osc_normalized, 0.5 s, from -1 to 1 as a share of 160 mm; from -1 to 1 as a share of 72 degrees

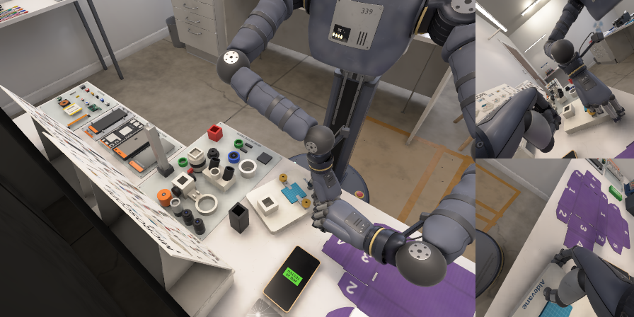R 439 109 29, -9 -35 -93, 24 90 -36, 51, tips 15 19 124, 24 85 126, 5 85 126, -9 40 66, -21 39 60. L 573 170 145, -11 -49 -86, 18 85 -50, 0, tips 21 -44 80, 18 -47 124, 6 -44 74, -10 -40 66, -22 -39 60. Base. Camera 942 231 754, -50 -42 -75, -59 80 -5

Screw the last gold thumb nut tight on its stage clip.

[-0.103, -0.140, -0.001, 0.001, -0.003, 0.130, 0.38, 0.000, 0.000, 0.000, -0.001, -0.065, -0.015, 0.005, -0.066, -0.023, 0.000, 0.000, 0.000, 0.000, 0.000, 0.000, 0.000, 0.000, 0.000, 0.000, 0.000, 0.000, 1.00, 0.000, 0.000, 0.000, 0.000, 0.000, 0.000, 0.000, 0.000, 0.000, 0.000, 0.000, 0.000, 0.000, 0.000, 0.000, 0.000, 0.000, 0.000]
